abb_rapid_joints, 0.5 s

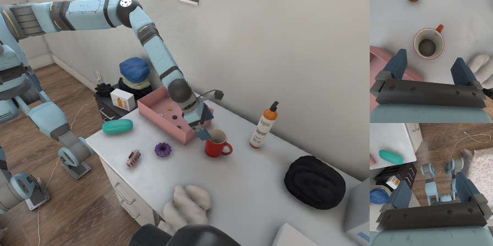R joints 103 9 -84 93 -76 97 -95, 507 64 337, 0 0 -100, 0 -100 0, 94. L joints 101 39 -123 65 72 -49 -111, 838 478 144, 54 29 -79, 49 -87 1, 94. Torso joints 177. Camera 1071 37 644, -43 56 -71, 76 65 6
T_ROB_R: MoveAbsJ [103.2,8.9,-84.0,92.8,-76.4,97.2,-94.6], vmax, fine, tool0;
T_ROB_R: g_MoveTo 94.0;
T_ROB_L: MoveAbsJ [100.7,39.1,-123.3,64.9,72.5,-49.3,-111.2], vmax, fine, tool0;
T_ROB_L: g_MoveTo 94.0;
Set_torso [176.8];

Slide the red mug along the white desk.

T_ROB_R: MoveAbsJ [103.2,8.9,-84.0,92.7,-76.5,97.2,-94.6], vmax, fine, tool0;
T_ROB_L: MoveAbsJ [99.4,38.9,-122.9,63.2,72.7,-48.5,-112.2], vmax, fine, tool0;
